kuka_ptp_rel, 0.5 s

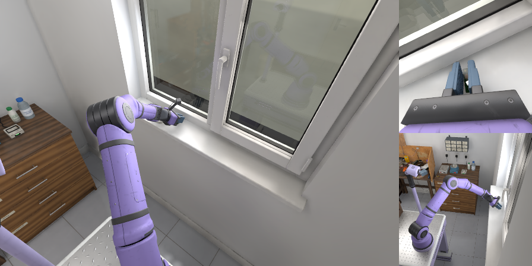R joints -60 52 -26 85 -60 34 -66, 893 367 1064, 79 -26 -56, -31 -95 0, 13. Camera 186 -204 1816, 62 38 -69, 58 -82 6

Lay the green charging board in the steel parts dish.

PTP_REL {A1 -3.01, A2 -4.23, A3 2.72, A4 -0.28, A5 -1.40, A6 0.19, A7 -4.75}
GRIP(0.0)
